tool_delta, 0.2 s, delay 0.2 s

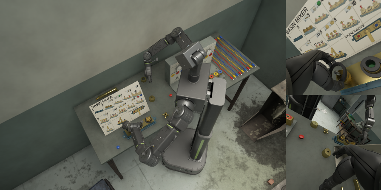R -60 1551 1120, 0 100 0, 1 0 -100, 81, tips 12 -7 104, 20 86 105, 5 86 105, -9 34 55, -18 33 50. L -233 1588 683, 0 100 0, 72 0 -69, 49, tips 13 -8 105, 20 -69 105, 5 -69 105, -8 -35 47, -18 -35 42. Base. Camera 1692, -7 85 52, 100 8 0

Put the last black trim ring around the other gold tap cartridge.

R500500500500500500499t500500500i500500500m500500500r500500500l501500500 L501501510500500501485t501481498i499510499m500509498r500501501l500500500 B500500500
